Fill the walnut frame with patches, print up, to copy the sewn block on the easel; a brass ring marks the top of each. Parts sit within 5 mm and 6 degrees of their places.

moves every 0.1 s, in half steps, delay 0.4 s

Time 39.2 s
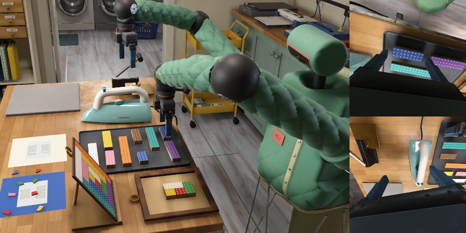C527 R458633631500600500545500411110e536613723 L497681582500600500522500403101e541584471

hold
L503498499500500500479
hold
hold
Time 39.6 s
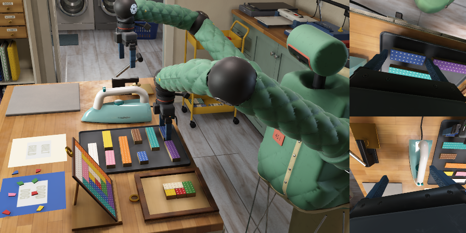C527 R457634631500600500545500411110e536613723 L497685582500600500522500403101e540585471

hold
L503494499
L503482499
L504470497500502500500e503496504
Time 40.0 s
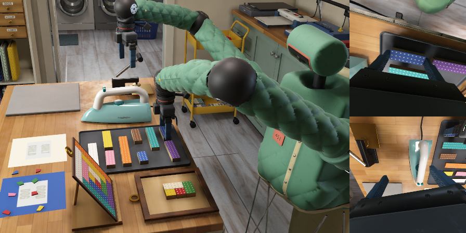C527 R457633631500600500545500411110e536613723 L497686582500600500522500403089e539586471

L506464478500514500500
L509462455500528500500
L511466427500536500500
L515474407500538500500e521516417
L516486399500538500500e526520410
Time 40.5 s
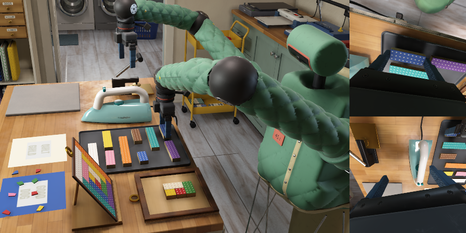C527 R457634631500600500545500411110e536613723 L497683582500600501522500402088e541584470

L517494402500538500500e525528414
L517498402497540501500
L516498399497540501500
L517498397500540500500e536538413
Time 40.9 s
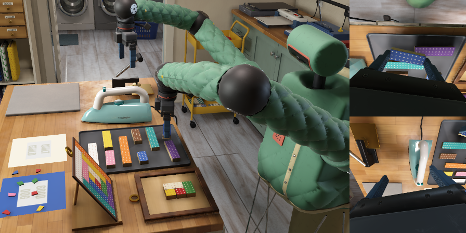C527 R457633631500600500545500411110e536613723 L499676567500600501497501400088e546585454

L516498399500538500500e541536417
L516496399500538500500e542538420
L516496399498540499500e545538422
L516498399498540499500e549538424
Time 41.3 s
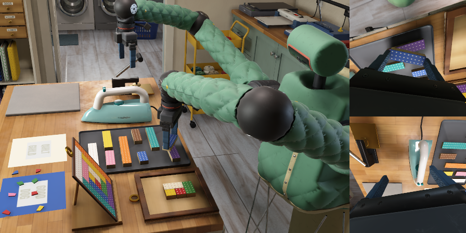C527 R457634631500600500545500411110e536614723 L502676546500600500468500405088e553591434

L516498399500538500500e553538428
L516498399500538500500e557538430
L517498402499538502500e556540436
L516498401497540501500e557542439
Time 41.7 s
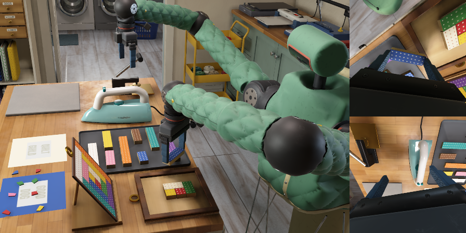C527 R458633631500600500545500411110e536614723 L505676524500600501442501418088e565598415

L516500405498540499500e559536444
L514504418500538500500
L512504435500538500500
L509504455498534499500
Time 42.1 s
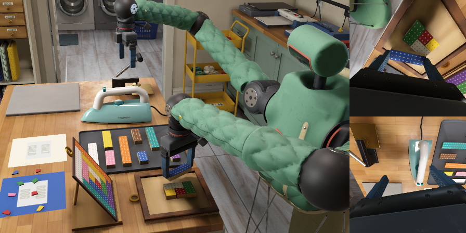C527 R457633631500600500545500411110e536614723 L508676503500600501421500439088e579605398

L505506471500528500500
L504506487499518502500
L503504495499508502500
hold
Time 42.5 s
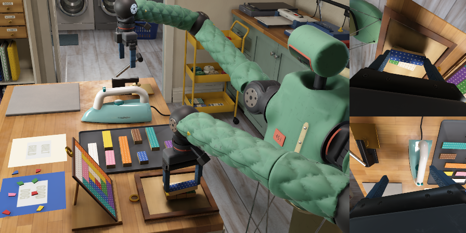C527 R458633631500600500545500411110e536614723 L511677485500600501407500464088e591613388

L503498499
L503498499500500500500
hold
L503498499
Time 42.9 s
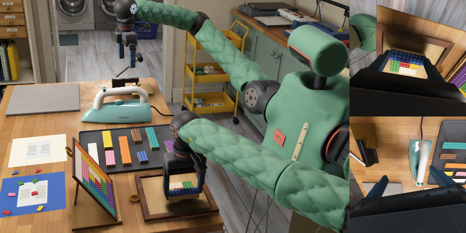C527 R457634631500600500545500411110e536615723 L511679481500600500402500478088e594616385

L503504499
L503512499e489506504
L501514503500502500500e487504505
L502514505
L503512504500500500500
L502508501
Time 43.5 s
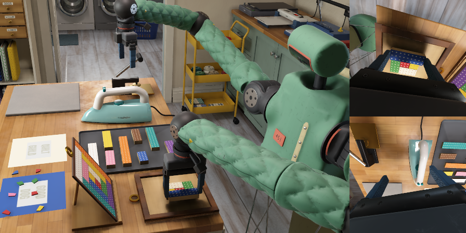C527 R457633631500600500545500411110e536614723 L511679481500600500402500478088e593616385

L503504499
L503502499500500500510
L503500499500500500507
hold
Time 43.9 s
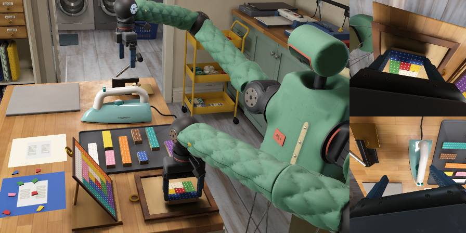C527 R457634631500600500545500411110e536614723 L511683482500600500402500479088e592617386

hold
hold
hold
hold
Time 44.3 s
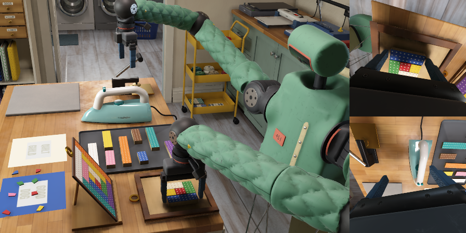C527 R457633631500600500545500411110e536614723 L511684482500600500402500479098e592617386

hold
L503486499
L503474504499500502500
L500468522
L498468544500500500491
L494478571e444476541
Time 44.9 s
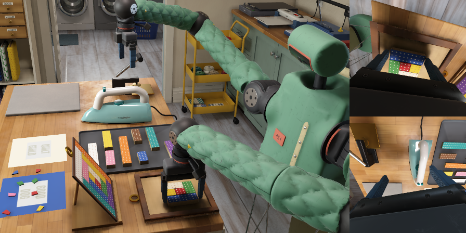C527 R457633631500600500545500411110e536614723 L511684482501600500402501479095e592617386

L489488590500498500484e426476555
L489494599e420484559
L491498600502500501491e422482564
L492500598502500501500
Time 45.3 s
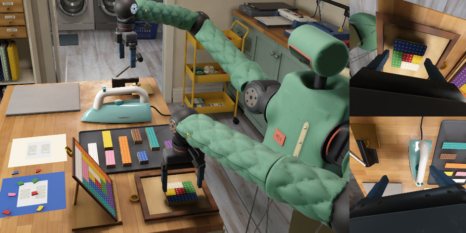C527 R458633631500600500545500411110e536614723 L510678489500600500402500479086e589614388

L493498601502498501491
L491498600
L491498600500500500491e427490580
L491496600e432486584
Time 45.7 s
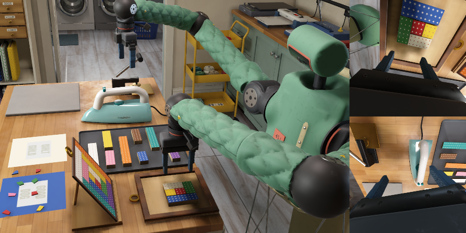C527 R457634631500600500545500411110e536614723 L507677510500600500402500478069e574609401

L491496600501500503491e433492585
L491498600501498503500e436498584
L491500596e441500584
L492504581e450506574
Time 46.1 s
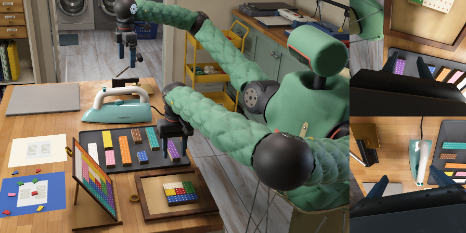C527 R457634631500600500545500411110e536614723 L505677532500600499403500477051e559605416

L494506562e462508559
L498508541e473510542
L501508525e480510528
L501506512
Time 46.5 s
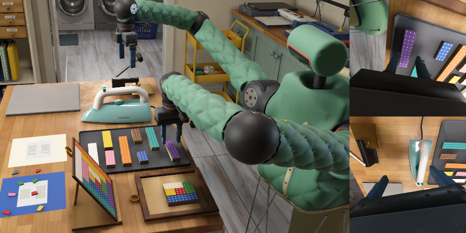C527 R457633631500600500545500411110e536614723 L502678553500600499403499477042e546602434

L502504505
L502502501
hold
hold
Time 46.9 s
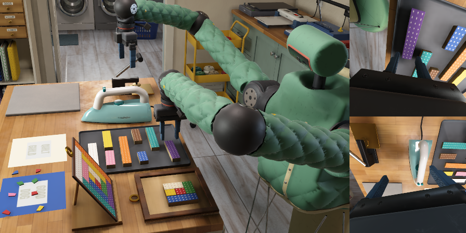C527 R457633631500600500545500411110e536613723 L501680562499600499403499477042e541603443

hold
L504508497501498498500
L504518497
L504520497
L503514499
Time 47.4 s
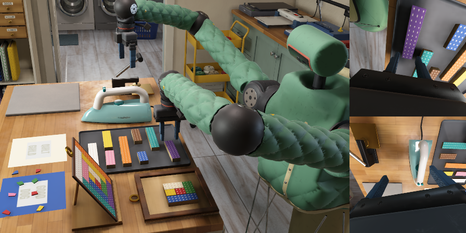C527 R457633631500600500545500411110e536614723 L501681562499600500403499477042e540603444

hold
L503500499
L503498499500500500478
hold
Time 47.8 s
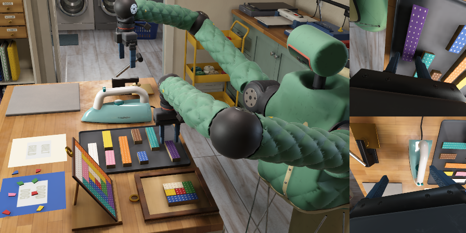C527 R457633631500600500545500411110e536614723 L501684562500600500403500476042e539605444

hold
hold
L503494499
L503484499
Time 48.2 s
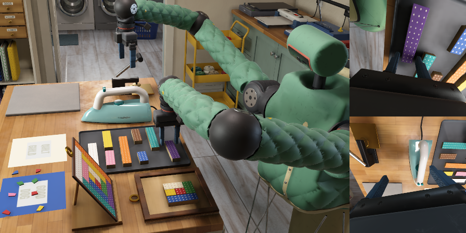C527 R458633631500600500545500411110e536614723 L501685562500600500403500476041e539606444

L504470496
L511462478e513486487
L519462458e526486466
L528468434e537494443
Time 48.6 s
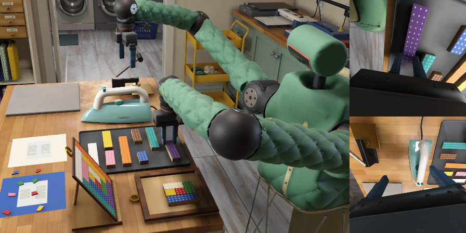C527 R457634631500600500545500411110e536614723 L501685562501600500403501476028e539606444

L535476415500502500500e545502426
L539482403e553504419
L540492406e553510424
L540498406e556516423
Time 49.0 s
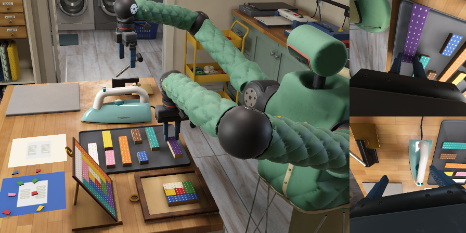C527 R458633631500600500545500411110e536614723 L504678556500600500403500476028e543602439

L540498406e560518423
L538498405e564520425
L536500409500502500500e566520430
L533502420e558520442
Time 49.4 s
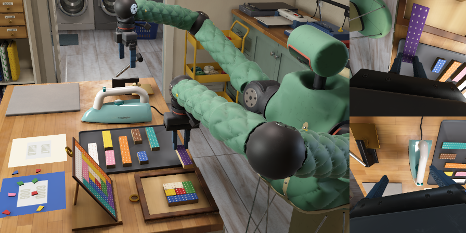C527 R458633631500600500545500411110e536614723 L511676536500600501403500477028e556602421

L526504437e543518459
L518506460
L511506477
L506506487
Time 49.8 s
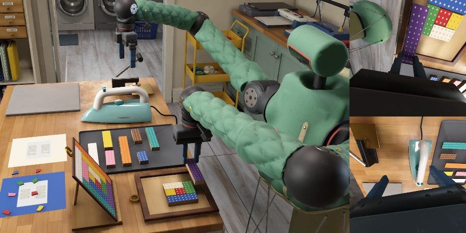C527 R458633631500600500545500411110e536614723 L520676514500600501403500478028e575606401

L505504494
hold
hold
hold
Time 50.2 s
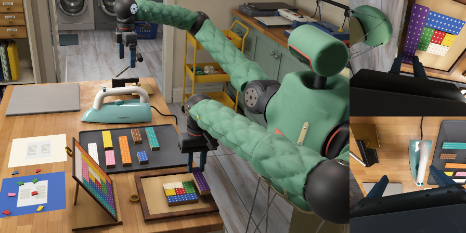C527 R457634631500600500545500411110e536614723 L522678508500600501403500478028e579608397

hold
L500506500500502500500
L497514501498504499500
L496516498
L496514498
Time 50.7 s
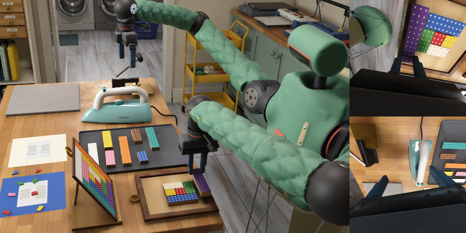C527 R457633631500600500545500411110e536614723 L522678508500600500403500477028e580609396

L499512497
L501510498
L503506499
L502502501501500503510
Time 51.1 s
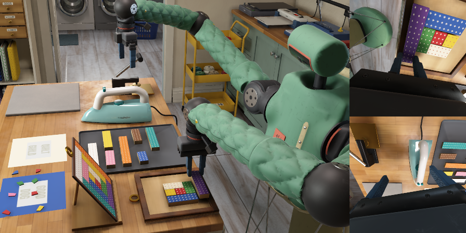C527 R457633631500600500545500411110e536614723 L521681508501600500402501479028e578610397

L502500501501500503507
L503498499500500500500
hold
hold
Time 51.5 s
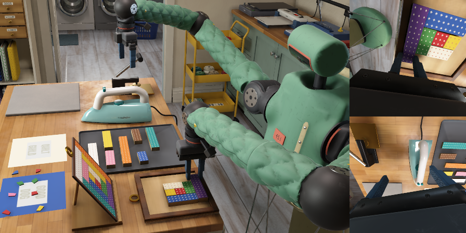C527 R457633631500600500545500411110e536614723 L521684507501600500402501479028e578612396

hold
L503486499
L499474502e499486506
L483468512
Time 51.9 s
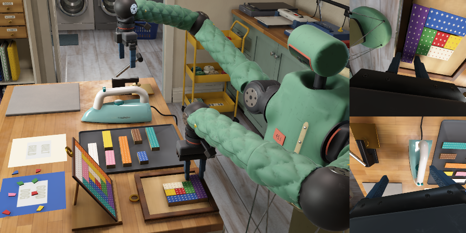C527 R457633631500600500545500411110e536614723 L521684508500600500402500479035e578612396

L463466526
L437478542
L417490555500500500503e423502562
L410496560e418504571
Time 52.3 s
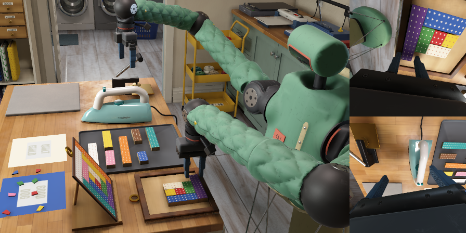C527 R458633631500600500545500411110e536614723 L519680509500600500402500479035e577609398

L410496560e422506573
L411496559e425508575
L410496560e428510578
L409496562e429514581
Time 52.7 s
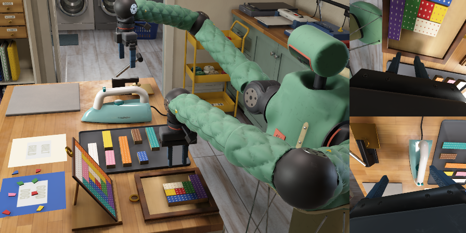C527 R457634631500600500545500411110e536614723 L505677518501600500402501479035e567608406

L410498560501500503503e433516581
L409498558e436518584
L408496560e438520590
L410498560e441522593
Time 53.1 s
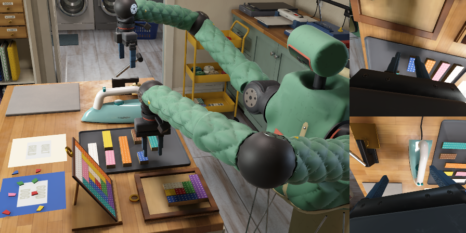C527 R457633631500600500545500411110e536614723 L485677531501600500402501479038e552608422

L414500558e444524595
L425502548e455524583
L441504538
L462506523
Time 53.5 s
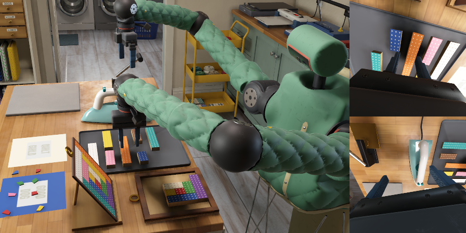C527 R457634631500600500545500411110e536614723 L464677544501600500402501479041e539611439

L477508515
L490508506
L497506501
L500502500
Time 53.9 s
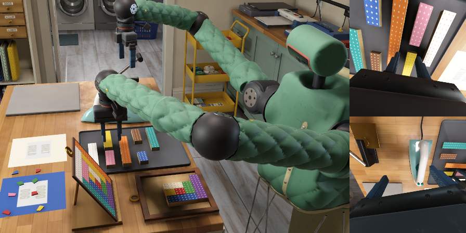C527 R457634631500600500545500411110e536613723 L449679554501600500402501479041e531614455

hold
hold
hold
L504508497500498500500
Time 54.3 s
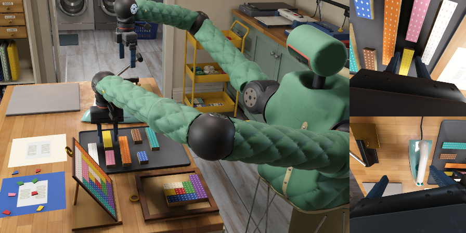C527 R458633631500600500545500411110e536613723 L447681556500600500402500479041e529616459

L502518496
L502520496
L503512499
L504504500
L504500500
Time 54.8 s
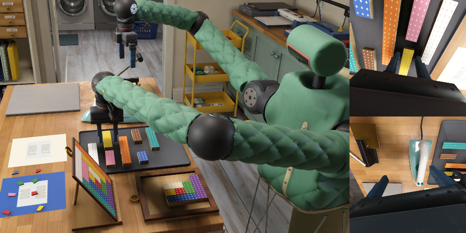C527 R458633631500600500545500411110e536614723 L447682556500600500402500478041e528618459

L503498499
L503498499500500500479
hold
L503496499
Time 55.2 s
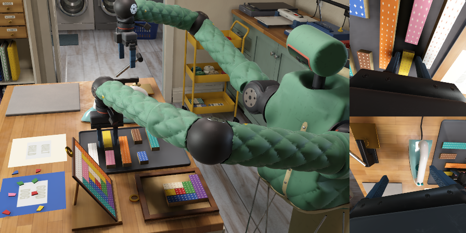C527 R457633631500600500545500411110e536614723 L447685556500600500402500478041e528619458

hold
hold
hold
L503494499
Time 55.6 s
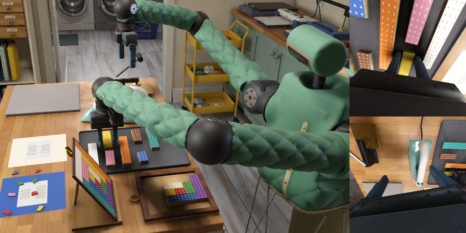C527 R457633631500600500545500411110e536614723 L447685556500600500402500478029e528619458

L503484499e496500513
L504470497500502500500e498492513
L512462488500514500500e503494499
L523460476502528501500e510494480
L533466460502536501500
L543472450500538500500
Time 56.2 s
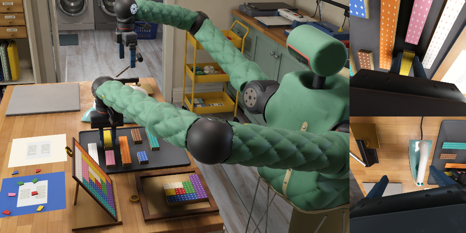C527 R457633631500600500545500411110e536614723 L447684555500600500402500479029e528617459

L546486447500538500500
L547494445500538500500e522510446
L546496447500538500500
L545496449498538499500
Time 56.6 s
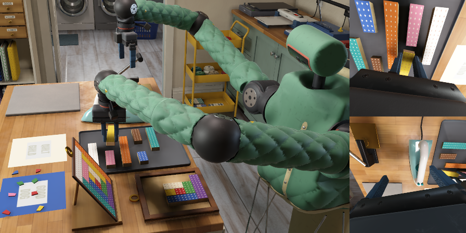C527 R457633631500600500545500411110e536613723 L451677551500600500400500496029e532615452

L546498447498540499500
L546496447500540500500e525518450
L547496445501538498500e529512450
L547496445501538498500
